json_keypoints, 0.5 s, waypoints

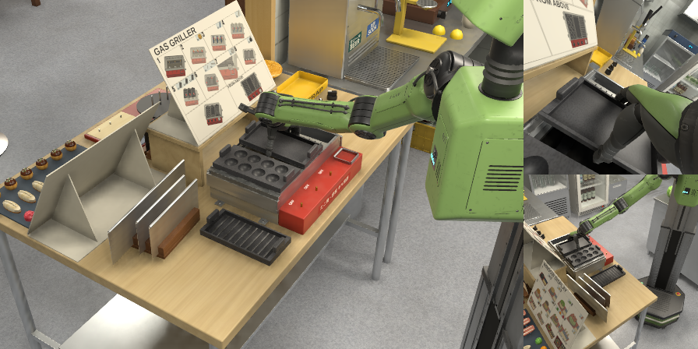R 417 -640 940, 7 -6 -100, -49 -87 2, 96, tips 16 -3 125, 21 115 118, 4 115 119, -12 115 117. Base. Camera 407 936 2008, 3 -80 -60, -100 -4 0
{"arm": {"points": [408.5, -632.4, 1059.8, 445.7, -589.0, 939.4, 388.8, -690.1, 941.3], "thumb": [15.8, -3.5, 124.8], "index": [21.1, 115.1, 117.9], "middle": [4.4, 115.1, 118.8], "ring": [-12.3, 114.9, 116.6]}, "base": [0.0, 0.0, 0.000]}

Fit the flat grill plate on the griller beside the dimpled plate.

{"arm": {"points": [409.7, -636.0, 1055.9, 442.9, -592.2, 936.2, 389.1, -686.6, 936.1], "thumb": [15.8, 29.5, 125.8], "index": [20.7, 96.5, 123.9], "middle": [4.2, 106.2, 120.6], "ring": [-12.4, 110.2, 118.4]}}
